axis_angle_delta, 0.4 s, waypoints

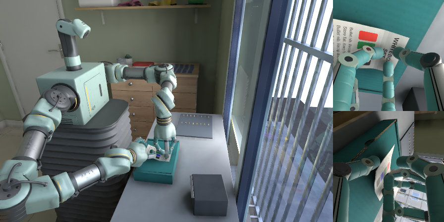R 365 -145 85, 16 88 -44, 64 25 72, 30, tips 0 -23 147, 19 11 146, -20 12 146. L 446 -121 62, 3 0 -100, 69 72 2, 18, tips 0 17 147, 15 -9 147, -15 -9 147. Base. Camera 572 -859 626, -14 89 -44, 99 15 -2

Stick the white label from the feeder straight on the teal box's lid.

right position: -1.3 -4.0 1.2; gripper: 3.2; thumb: 0.0 -0.4 0.0; index: 0.4 0.2 0.0; middle: -0.4 0.2 0.0
left position: -1.4 0.0 0.7; rotation: 0.05 0.07 -1.00 7.0; gripper: 3.9; thumb: 0.0 0.9 0.2; index: 1.0 -0.5 0.3; middle: -1.0 -0.5 0.3
base: 0.0 0.0 0.0
